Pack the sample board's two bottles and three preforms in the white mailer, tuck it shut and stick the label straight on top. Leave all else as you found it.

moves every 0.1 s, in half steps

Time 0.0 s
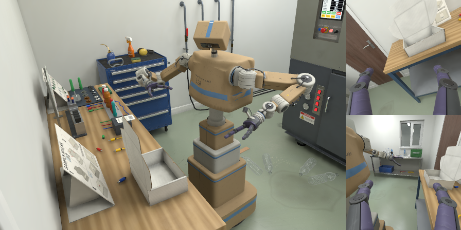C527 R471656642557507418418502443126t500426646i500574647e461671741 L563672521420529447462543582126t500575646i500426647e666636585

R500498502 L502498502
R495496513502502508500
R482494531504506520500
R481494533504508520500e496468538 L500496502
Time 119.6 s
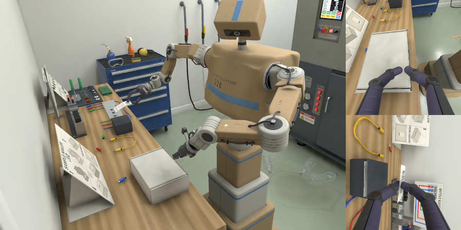C527 R418668640426530440471405488000t500489647i500501644e498601674 L496674492462573557588508547003t500510646i500491647e573613431

hold
hold
Ri500494498
hold
R506494499
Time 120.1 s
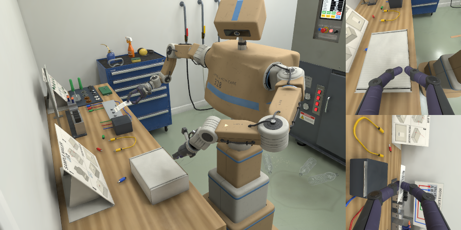C527 R418668641426530440472405488000t500489647i500501644e498601674 L496674492462573557588508547003t500510646i500491647e573613431

hold
hold
hold
B498503496
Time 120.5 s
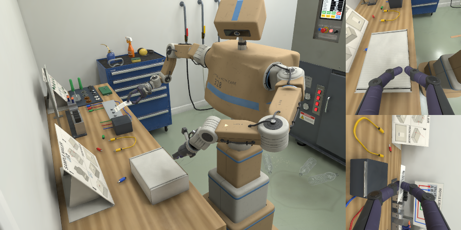C527 R418668641426530440471405488000t500489647i500501644e498601674 L496674492462573557588508547003t500510646i500491647e573613431

B494513483
R506494499 B489526465
Rt500508497i500493497 B484538449
R511490495 B480546438
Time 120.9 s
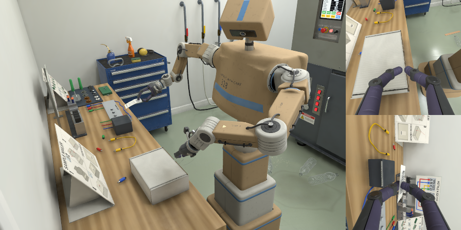C527 R439668650420530448470405491000t500489648i500501644e517600674 L500674493469573561592508537003t500510646i500491647e571613425

B479549434
B480547436
B483540446
B486530459
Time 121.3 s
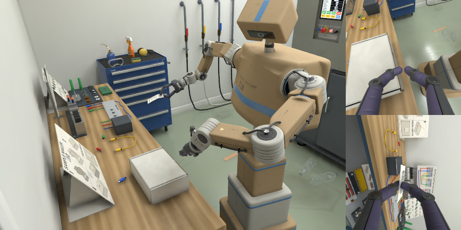C527 R473668660412530463469405496000t500489648i500501644e556601671 L506674495480573566597508521003t500510646i500491647e564613417

B493515479
hold
hold
hold
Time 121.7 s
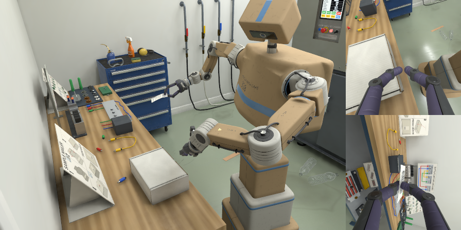C527 R477668661411530465469405497000t500489648i500501644e564601669 L506674495481573566598508519003t500510646i500491647e562613415

hold
hold
hold
hold
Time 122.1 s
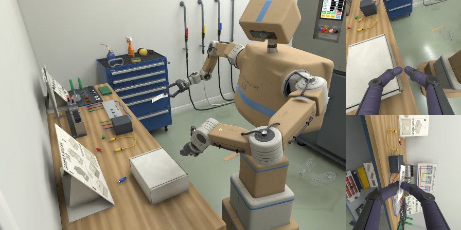C527 R477668661411530465469405497000t500489648i500501644e563601669 L507674495481573566598509519003t500510646i500491647e562613415

hold
hold
hold
R501498475498498500500 L484500493497496507500
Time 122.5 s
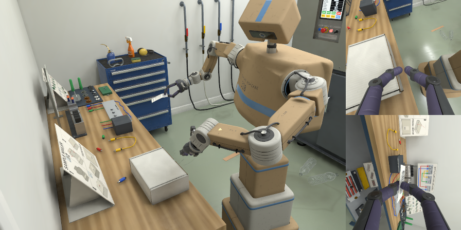C527 R477668661411530464469405497000t500489648i500501644e563601669 L507674495481573566598509519003t500510646i500491647e562613415

R499502451496498501500 L463504490493492514500
R496506425495496503500 L440508487488486521500
R494508407495494503500 L424510482483482526500
R493510395494494501500 L414510480480478531500
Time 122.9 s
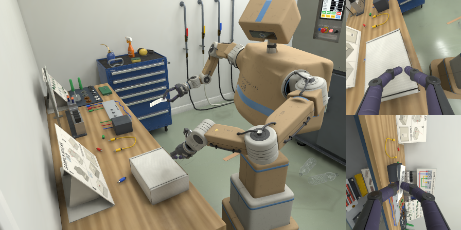C527 R475670645412527461471404500000t500489648i500501644e566603669 L493676492464574556593525527003t500510646i500491647e560614417

R496508388494494501500 L407510477479476533500
R497506386494492501500 L409508477479474533500e479508533
R497506384496492499500 L416506480478474531500e477506536
R497506384496492499500 L429502483481478527500
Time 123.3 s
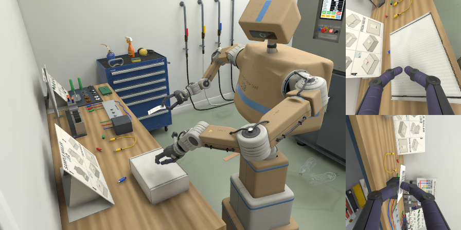C527 R474673621413525456471404502000t500489648i500501644e570613668 L473678488440571537580549536003t500510646i500491647e556616424

R497504386498492498500 L450502486486484519500
R497502386498490498500 L476500491492490512500
R497502386500490498500 L493498495
R499502385500490498500
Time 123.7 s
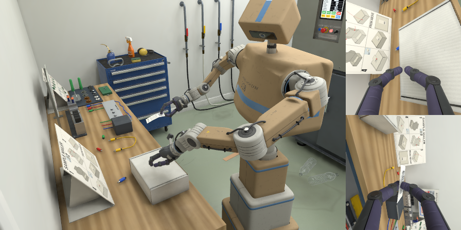C527 R473674598416525451471404502000t500489648i500501644e571627663 L468679486433568530574556538003t500510646i500491647e555617427

R499500384502490498500
R497500386502490498500
R497500386502490498500
R500498387502490498500
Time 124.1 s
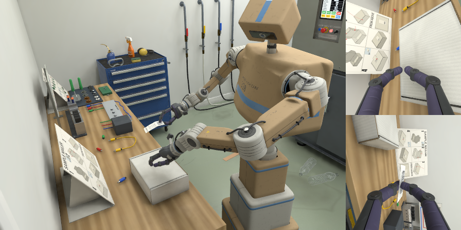C527 R472674574420526446470405499000t500489648i500501644e567641654 L468679486433568530574556538003t500510646i500491647e555617427

R502496387503490495500
R502494387505490495500e457542436
R501494385505488497500e454536430
R502494387505488497500e455534426
